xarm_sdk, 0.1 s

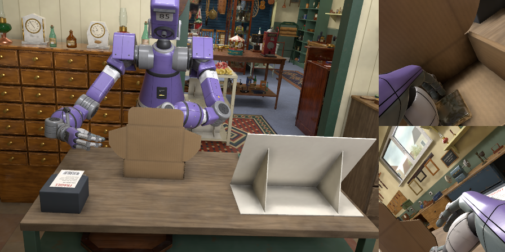R 605 -209 142, 2 98 -17, 99 1 17, 35, tips 15 22 125, 24 72 125, 6 72 125, -10 40 66. L 546 2 19, 2 0 -100, -100 2 -2, 66, tips 15 -6 125, 23 -87 126, 6 -87 125, -10 -40 66. Base. Camera 1776 22 630, -94 7 -33, 5 100 7
right.set_servo_cartesian([605.0, -208.7, 142.2, 135.7, -76.1, 134.1])
right.set_gripper_position(308)
right.move_thumb(15.1, 22.1, 124.6)
right.move_index(23.7, 71.8, 125.4)
right.move_middle(6.0, 71.8, 125.4)
right.move_ring(-10.3, 40.3, 66.1)
left.set_servo_cartesian([546.5, 2.0, 18.6, -178.9, -0.2, -91.1])
left.set_gripper_position(585)
left.move_thumb(15.2, -5.8, 124.8)
left.move_index(23.5, -86.7, 125.6)
left.move_middle(6.1, -87.0, 125.3)
left.move_ring(-9.8, -40.1, 65.6)
base.move(0.0, 0.0, 0.0)

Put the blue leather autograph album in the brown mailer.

right.set_gripper_position(310)
right.move_thumb(15.2, 21.8, 124.6)
right.move_index(23.7, 72.0, 125.9)
right.move_ring(-10.3, 39.8, 65.8)
left.set_servo_cartesian([546.0, 2.0, 26.6, -178.9, -0.1, -91.1])
left.set_gripper_position(579)
left.move_thumb(15.2, -6.8, 124.8)
left.move_index(23.5, -86.2, 125.6)
left.move_middle(6.1, -87.2, 125.3)
left.move_ring(-9.8, -40.7, 65.1)
base.move(0.0, 0.1, 0.0)
